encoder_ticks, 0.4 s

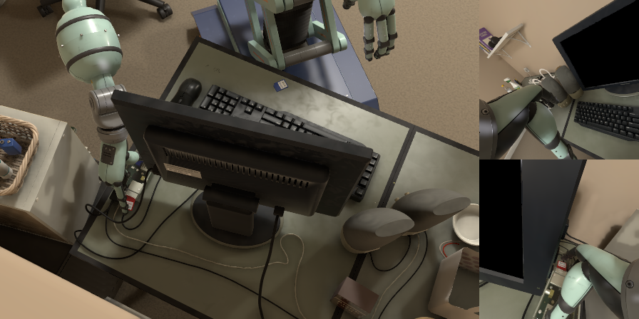R joints 33 80 -45 85 63 -43 61, 544 -596 27, 17 24 -95, 74 -67 -4, 84, tips 14 -22 119, 22 115 120, 6 41 64, -10 38 59. L joints 110 6 -81 94 73 -98 85, 506 -92 329, 0 0 -100, -100 0 0, 96, tips 15 12 123, 21 -106 124, 4 -106 125, -13 -107 122. Torso joints 292. Camera 1006 -490 1240, -34 10 -94, 33 94 -2
2425,2962,1537,3018,2760,1562,2744,84,14,-22,119,22,115,120,6,41,64,-10,38,59,3303,2112,1129,3113,2877,929,3019,96,15,12,123,21,-106,124,4,-106,125,-13,-107,122,292

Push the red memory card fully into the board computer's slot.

2425,2962,1537,3018,2760,1562,2744,87,12,-28,116,22,116,120,6,41,65,-10,38,59,3303,2112,1129,3113,2877,929,3019,96,15,12,123,21,-106,124,4,-106,125,-13,-107,122,292
